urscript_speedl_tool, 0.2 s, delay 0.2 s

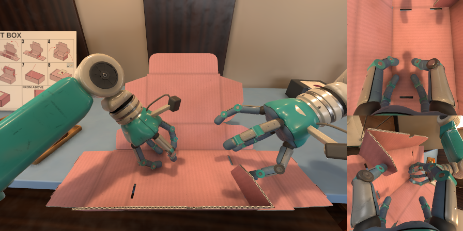R 116 197 212, -81 58 -1, -36 -50 79, 98, tips 0 -55 123, 56 0 123, 0 56 123, -56 0 123. L -20 263 256, 51 86 2, 61 -34 -72, 42, tips 0 27 123, 26 0 123, 0 -28 123, -27 0 123. Base. Head 2 31. Camera 1127, 0 52 85, 100 0 0

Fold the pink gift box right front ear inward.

speedl(in_tool([-0.079, -0.044, -0.151, 0.00, 0.00, 0.00]), a=5) # right
rq_move(57) # right
set_thumb([0.000, -0.030, 0.011]) # right
set_index([0.000, 0.000, 0.000]) # right
set_middle([0.000, 0.000, 0.000]) # right
set_ring([0.000, 0.000, 0.000]) # right
speedl(in_tool([0.000, 0.000, 0.000, 0.00, 0.00, 0.00]), a=5) # left
rq_move(128) # left
set_thumb([0.000, 0.000, 0.000]) # left
set_index([0.000, 0.000, 0.000]) # left
set_middle([0.000, 0.005, 0.000]) # left
set_ring([0.000, 0.000, 0.000]) # left
set_base([0.000, 0.000, 0.00])
set_head([0.00, 0.00])
